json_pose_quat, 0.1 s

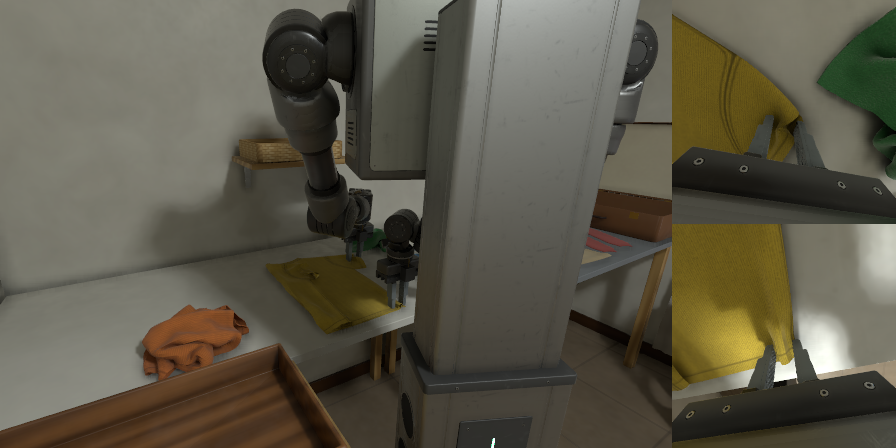R 263 19 774, 0 0 -100, 40 -92 0, 24. L 577 88 775, 13 5 -99, 41 -91 1, 30. Base. Camera -531 256 1234, 95 -9 -29, -9 -100 0
{"right": {"position": [0.263, 0.019, 0.774], "rotation": [0.001, -0.979, -0.206, -0.001], "gripper": 0.024}, "left": {"position": [0.577, 0.088, 0.775], "rotation": [0.012, -0.976, -0.207, -0.068], "gripper": 0.030}, "base": [0.000, 0.000, 0.000]}

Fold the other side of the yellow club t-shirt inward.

{"right": {"position": [0.263, 0.022, 0.770], "gripper": 0.018}, "left": {"position": [0.575, 0.093, 0.772], "rotation": [0.016, -0.976, -0.207, -0.070], "gripper": 0.024}}
